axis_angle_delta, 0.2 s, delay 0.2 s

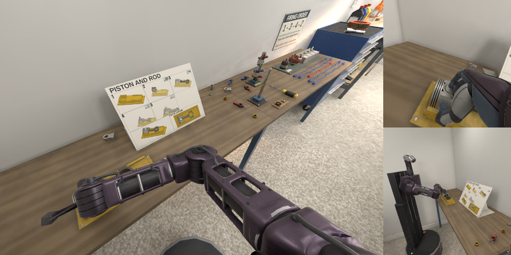R 321 307 80, -16 41 -90, 92 39 1, 22, tips 14 15 91, 14 63 89, 5 37 62, -9 34 56, -18 33 50. Base. Camera 129 -12 569, 69 -9 -72, -13 -99 0

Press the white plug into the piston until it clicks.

position: -0.1 -0.1 -0.4; rotation: -0.64 0.76 -0.13 0.8; gripper: 2.3; thumb: 0.0 -0.1 0.0; index: -0.3 0.3 0.7; middle: 0.0 0.0 -0.1; ring: 0.0 0.0 -0.1; little: 0.1 0.0 -0.1
